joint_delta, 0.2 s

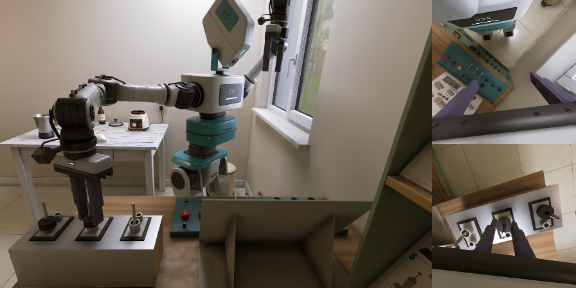R joints 71 107 -77 72 97 -87 -140, 215 -732 175, 0 0 -100, -97 -26 0, 35. L joints 144 13 -88 73 -40 114 -107, 320 40 546, 0 0 -100, 0 100 0, 128. Torso joints 393. Base. Camera 720 -933 539, -54 78 -33, 81 59 5

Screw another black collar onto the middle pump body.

R500499498499501502500490 L500499500499500500500500 B500500500
